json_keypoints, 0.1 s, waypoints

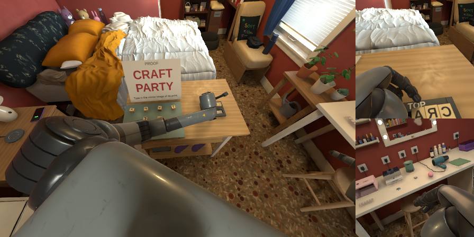R 420 -410 1080, 76 -4 -65, -10 -99 -6, 96, tips 17 -13 122, 29 106 123, 6 107 125, -18 107 121. L 662 63 844, 30 -41 -86, -71 -70 9, 20, tips 17 -21 123, 26 -72 125, 6 -44 74, -13 -40 66. Base. Head 27 58. Camera 112 32 1449, 48 25 -84, 46 -89 0
{"right": {"points": [329.3, -404.6, 1157.9, 426.1, -352.0, 1082.9, 414.0, -467.2, 1076.1], "thumb": [16.8, -12.7, 121.9], "index": [29.1, 106.0, 123.5], "middle": [5.6, 107.0, 124.6], "ring": [-18.0, 106.8, 121.1]}, "left": {"points": [626.0, 112.9, 946.9, 647.6, 49.4, 845.4, 676.3, 77.6, 841.9], "thumb": [16.7, -21.0, 123.4], "index": [25.8, -72.2, 125.5], "middle": [5.6, -43.5, 74.0], "ring": [-13.1, -40.3, 65.8]}, "base": [0.0, 0.0, 0.000], "head": [0.479, 1.004]}

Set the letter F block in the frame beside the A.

{"right": {"points": [329.4, -403.8, 1158.3, 426.3, -351.2, 1083.4, 414.1, -466.4, 1076.6]}, "left": {"points": [580.1, 165.8, 978.6, 601.5, 102.3, 877.1, 630.3, 130.5, 873.6], "thumb": [16.8, -21.4, 123.5], "index": [25.4, -71.8, 125.5], "middle": [5.6, -43.5, 75.0], "ring": [-13.3, -40.2, 65.8]}, "head": [0.475, 1.004]}
